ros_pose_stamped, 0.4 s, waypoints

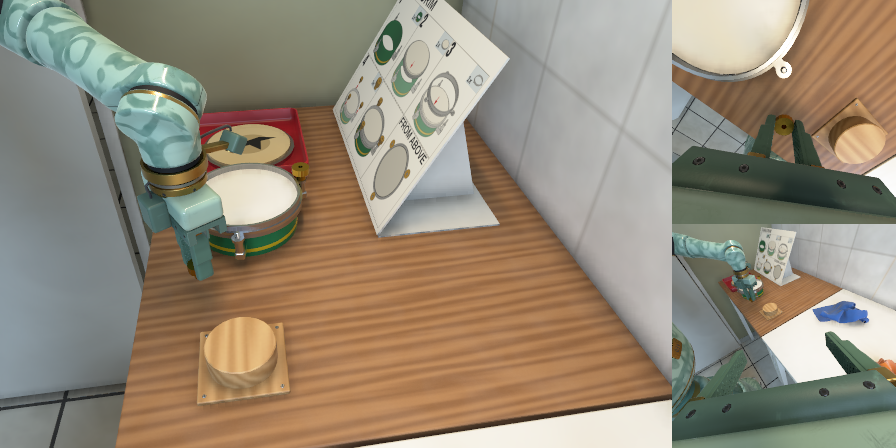R 361 -187 276, 35 81 -47, 94 -34 11, 110. L 389 347 57, 1 1 -100, 64 -77 0, 25. Base. Camera 570 -143 504, -1 79 -62, 100 2 0
right_pose: {position: {x: 0.3608, y: -0.1866, z: 0.2760}, orientation: {x: -0.684, y: -0.516, z: -0.446, w: 0.257}}
right_gripper: {position: 0.1100}
left_pose: {position: {x: 0.3886, y: 0.3470, z: 0.0568}, orientation: {x: -0.941, y: -0.339, z: -0.006, w: 0.002}}
left_gripper: {position: 0.0248}
base: {forward: 0.0000, left: 0.0000, turn_left: 0.000}

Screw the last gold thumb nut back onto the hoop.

right_pose: {position: {x: 0.3607, y: -0.1866, z: 0.2760}, orientation: {x: -0.684, y: -0.516, z: -0.447, w: 0.256}}
left_pose: {position: {x: 0.3804, y: 0.3648, z: 0.1094}, orientation: {x: -0.746, y: -0.666, z: -0.006, w: -0.001}}
left_gripper: {position: 0.0152}
